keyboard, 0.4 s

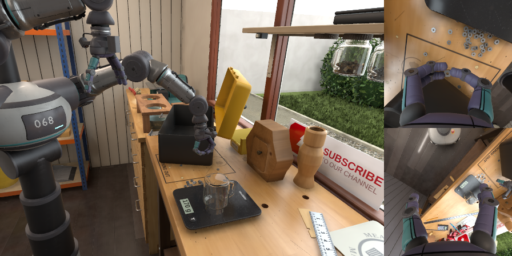R -183 104 510, 0 100 0, 46 0 89, 83, tips 0 -50 96, 8 49 97, -8 49 97. L 57 377 712, 18 98 -10, -84 10 -54, 4, tips 0 8 84, 8 -6 84, -8 -8 85. Camera 462, 1 37 93, 100 -3 0

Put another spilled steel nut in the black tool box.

L> a34 r46 w58 i3 j6 x3 index 0 1 0
